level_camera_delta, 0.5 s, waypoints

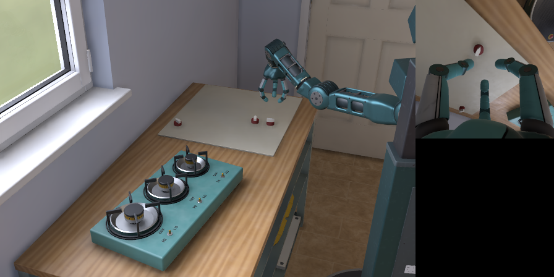R 266 860 1858, 0 100 0, -21 0 -98, 47, tips 0 -32 152, 27 16 152, -27 16 152. Base. Camera 1004, 0 49 87, 100 1 0

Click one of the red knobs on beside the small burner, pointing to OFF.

R500499499501500500500t500500500i500500500m500500500 B576504557
